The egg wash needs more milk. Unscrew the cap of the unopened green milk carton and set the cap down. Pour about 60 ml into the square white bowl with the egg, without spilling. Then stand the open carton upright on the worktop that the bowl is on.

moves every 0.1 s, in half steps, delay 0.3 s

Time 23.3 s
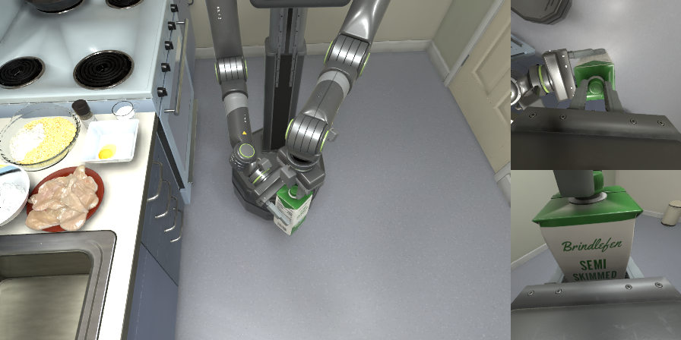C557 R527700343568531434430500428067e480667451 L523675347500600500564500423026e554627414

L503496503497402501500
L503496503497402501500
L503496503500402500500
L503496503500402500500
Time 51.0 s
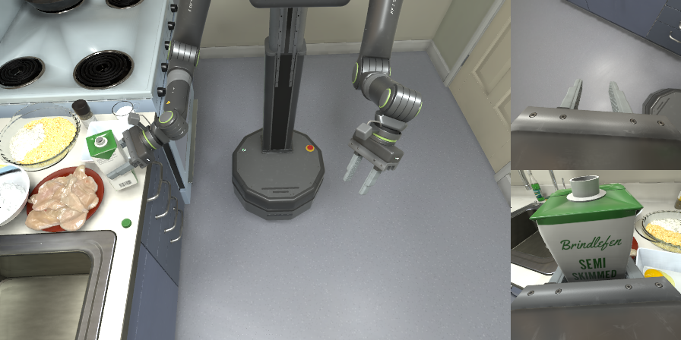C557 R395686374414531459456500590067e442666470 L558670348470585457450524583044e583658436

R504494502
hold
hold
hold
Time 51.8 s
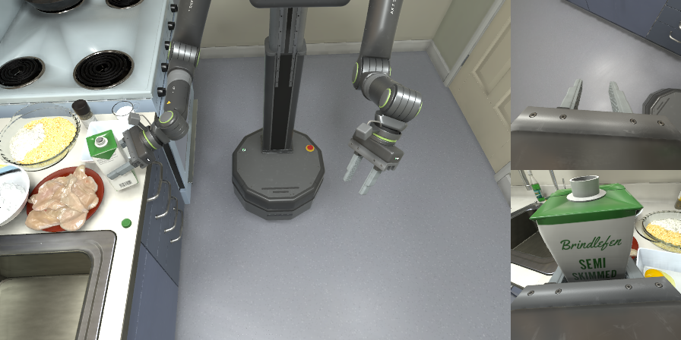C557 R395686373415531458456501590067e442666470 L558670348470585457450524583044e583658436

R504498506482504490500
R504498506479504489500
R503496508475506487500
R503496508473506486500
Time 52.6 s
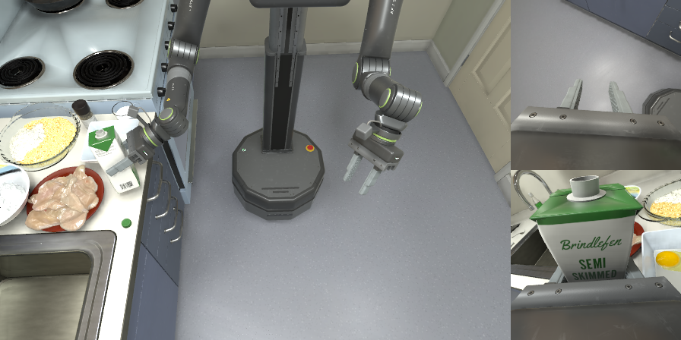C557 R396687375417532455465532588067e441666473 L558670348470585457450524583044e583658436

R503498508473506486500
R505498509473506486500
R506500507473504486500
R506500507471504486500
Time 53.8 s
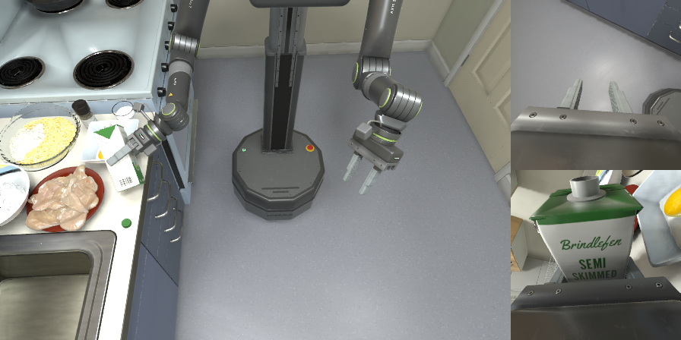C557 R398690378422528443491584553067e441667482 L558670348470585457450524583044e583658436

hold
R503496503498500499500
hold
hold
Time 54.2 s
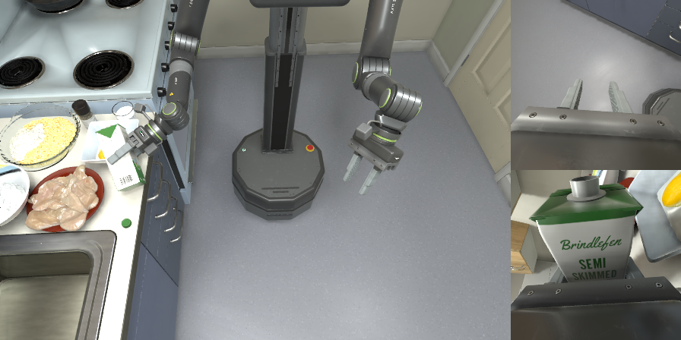C557 R398691379424526441494589546067e441667484 L558670348470585457450524583044e583658436

R502494501494500499500
R502496501490500498500
R504498500487500495500
R505498498485500494500
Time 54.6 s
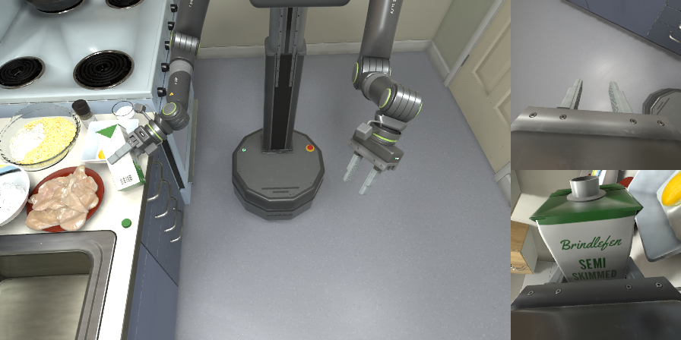C557 R398691379424526441495589545067e441667485 L558670348470585457450524583044e583658436

R505498498485500494500
R504498500485500494500
R504498500487500495500
R504498502491500496500
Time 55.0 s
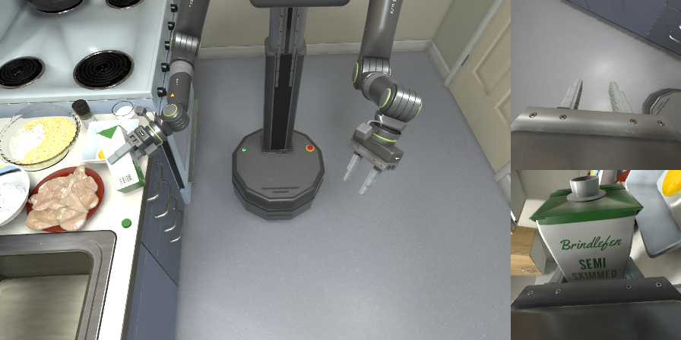C557 R398691378425523438499593536067e441667485 L558670348470585457450524583044e583658436

R504498502493500497500
R503498503494500498500
R504498502496500498500
R504498502496500498500
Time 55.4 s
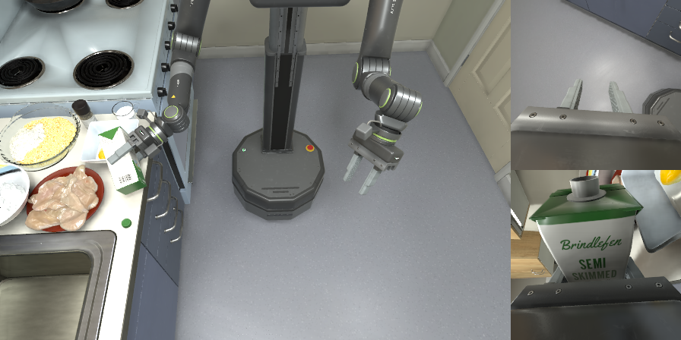C557 R399692377426520436502596528067e442667485 L558670348470585457450524583044e583658436

R502496501496500498500
R501496503496500498500
R503496503496500498500
R503496503496500498500
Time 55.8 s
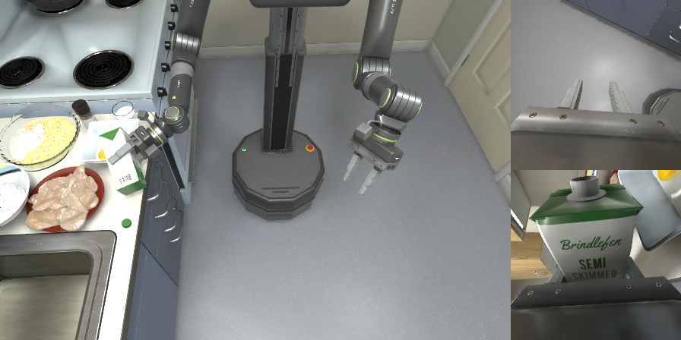C557 R399692377426520436504597526067e442667485 L558670348470585457450524583044e583658436

hold
R501496503496500500500
hold
R504498502498500499500
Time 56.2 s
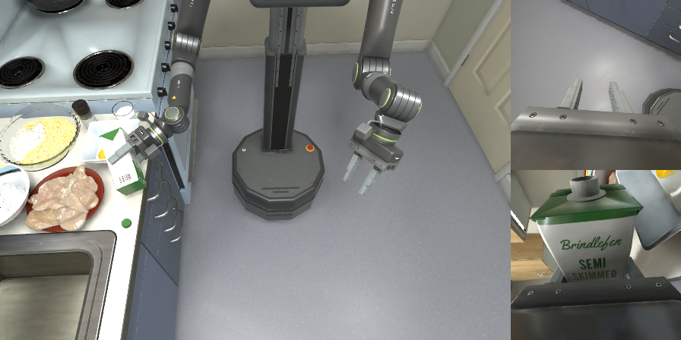C557 R399692377426519435505597523067e442667485 L558670348470585457450524583044e583658436

R504496502496500498500
R504496502
R503496503498500499500
hold
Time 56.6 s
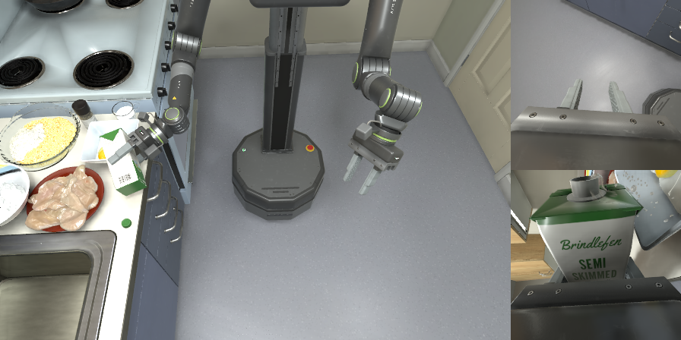C557 R399693377426519435506598522067e442667485 L558670348470585457450524583044e583658436

hold
hold
R504494502496500498500
hold
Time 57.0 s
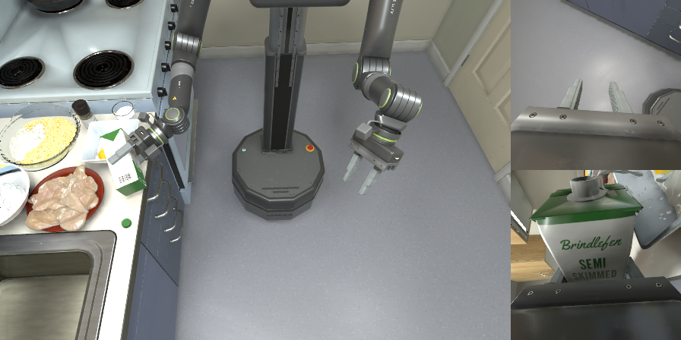C557 R399693377426518435506598520067e442667485 L558670348470585457450524583044e583658436

R504494502496500498500
R501494503494500499500
hold
hold
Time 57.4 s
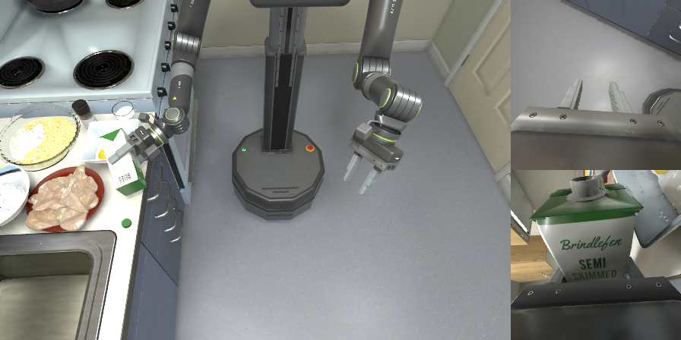C557 R399693377427518435507598519067e442667485 L558670348470585457450524583044e583658436

R504494502500500500500
hold
hold
hold
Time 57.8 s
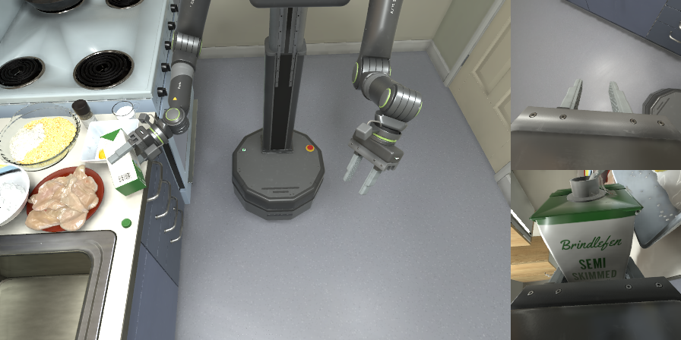C557 R399693377427517434508598517067e442667485 L558670348470585457450524583044e583658436

hold
hold
R503496503498500499500
hold
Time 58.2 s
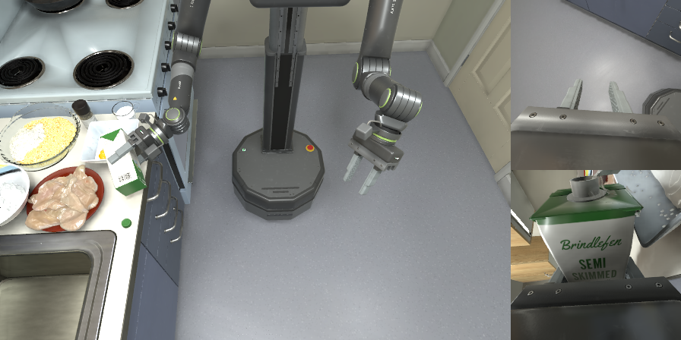C557 R399693377427517434508598517067e442667485 L558670348470585457450524583044e583658436

R503494503498500499500
hold
hold
R501496503
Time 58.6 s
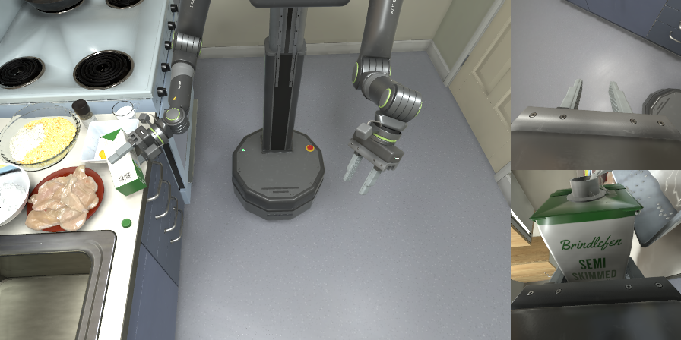C557 R399693377427517434508598516067e442667485 L558670348470585457450524583044e583658436

hold
hold
hold
hold
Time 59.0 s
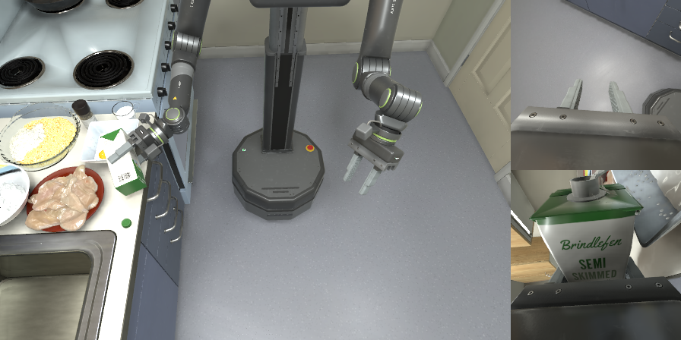C557 R399693377427517434508598516067e442667485 L558670348470585457450524583044e583658436

R504494502498500499500
R504494502496500498500
hold
R501496503497500501500
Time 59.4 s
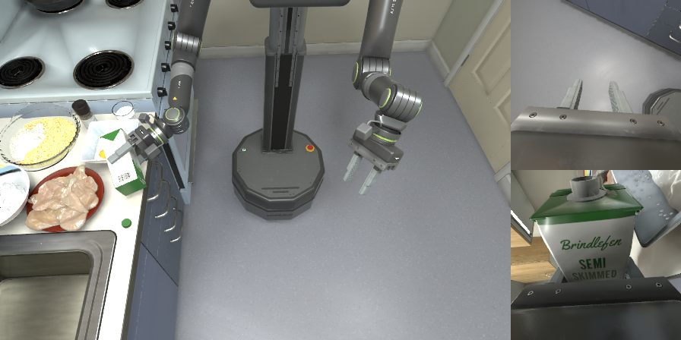C557 R399693377427517434508598516067e442667485 L558670348470585457450524583044e583658436

hold
R503494503
hold
hold
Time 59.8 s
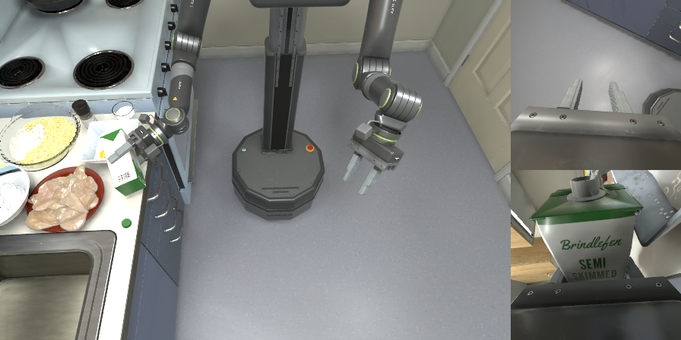C557 R399692377427516434509599514067e442667485 L558670348470585457450524583044e583658436

hold
hold
R501494503504500502500
R501494503509500504500
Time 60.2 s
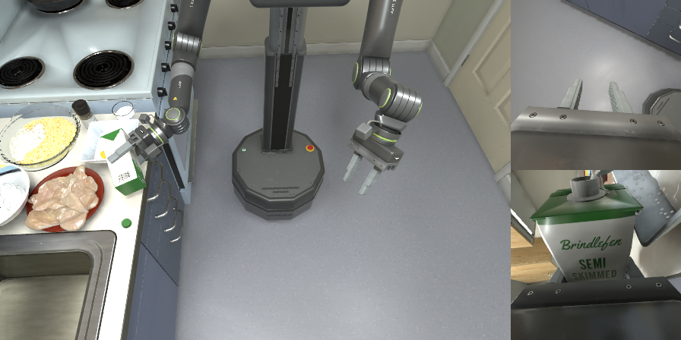C557 R399692377427516434509599514067e442667485 L558670348470585457450524583044e583658436

R503492503513500505500
R502492505516500509500
R500490504518500510500
R500490504519500510500
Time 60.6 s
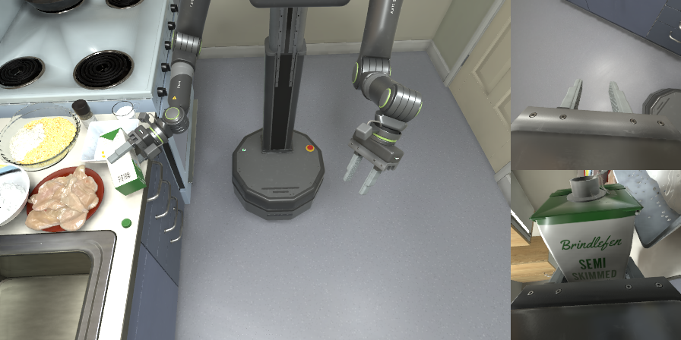C557 R399692377426518435507598519067e442667485 L558670348470585457450524583044e583658436

R501490507521500511500
R501492509522500509500
R499492506518500508500
R499492506512500507500
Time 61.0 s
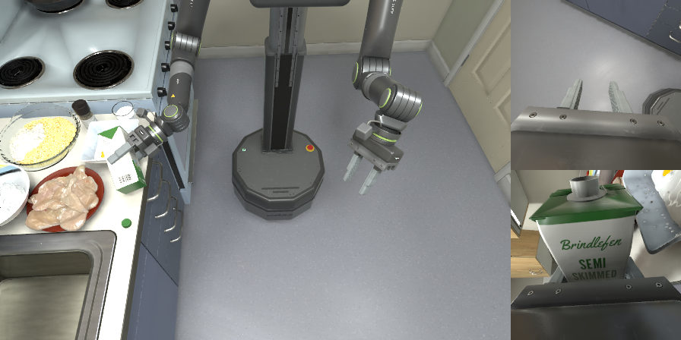C557 R398691378425522438500594533067e441667485 L558670348470585457450524583044e583658436

hold
R503496503502500501500
hold
hold
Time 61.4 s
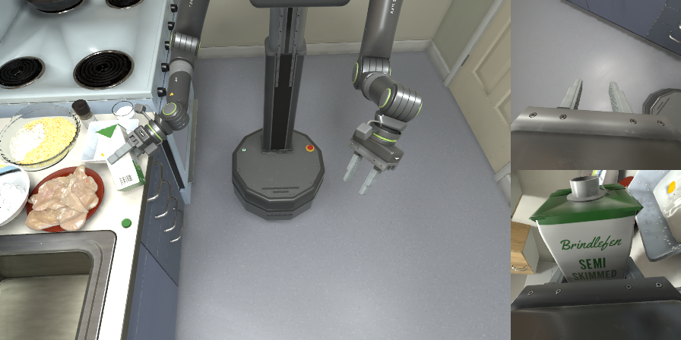C557 R398690379424525441495589545067e441667485 L558670348470585457450524583044e583658436

hold
hold
hold
hold
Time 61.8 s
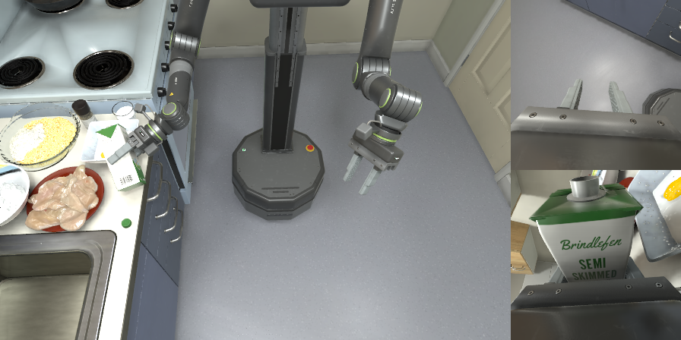C557 R398691379424526441495589546067e441667484 L558670348470585457450524583044e583658436

hold
hold
hold
hold
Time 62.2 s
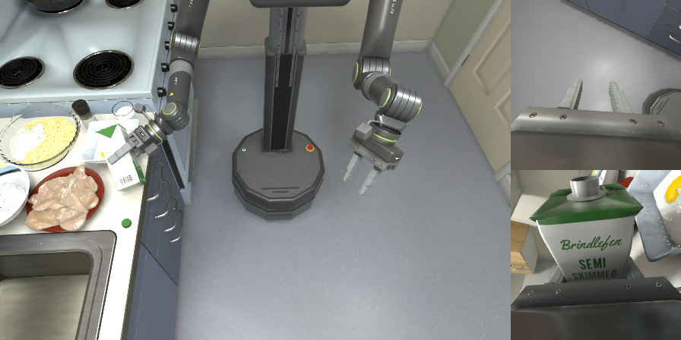C557 R398691379424526441495589546067e441667484 L558670348470585457450524583044e583658436

hold
hold
hold
hold
